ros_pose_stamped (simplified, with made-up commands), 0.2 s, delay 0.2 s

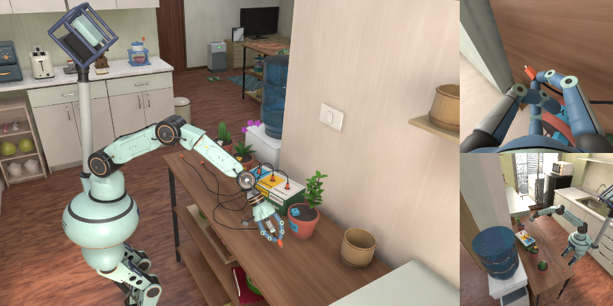R 460 -622 104, 21 -63 -74, 49 72 -48, 16, tips 0 28 100, 9 3 144, -9 4 145. Base. Camera -181 -1401 1017, 42 77 -48, 88 -48 1
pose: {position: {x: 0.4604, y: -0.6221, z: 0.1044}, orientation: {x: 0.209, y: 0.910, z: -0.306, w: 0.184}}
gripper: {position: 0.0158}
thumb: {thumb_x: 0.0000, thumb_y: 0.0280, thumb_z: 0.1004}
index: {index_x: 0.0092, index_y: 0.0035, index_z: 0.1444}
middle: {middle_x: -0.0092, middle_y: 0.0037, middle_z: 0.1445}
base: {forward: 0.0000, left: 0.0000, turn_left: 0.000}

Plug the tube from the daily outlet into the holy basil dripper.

pose: {position: {x: 0.4877, y: -0.6056, z: 0.1347}, orientation: {x: 0.302, y: 0.884, z: -0.233, w: 0.271}}
gripper: {position: 0.0008}
thumb: {thumb_x: 0.0000, thumb_y: 0.0279, thumb_z: 0.1005}
index: {index_x: 0.0011, index_y: 0.0030, index_z: 0.1410}
middle: {middle_x: -0.0010, middle_y: 0.0031, middle_z: 0.1411}
base: {forward: 0.0000, left: 0.0001, turn_left: 0.000}
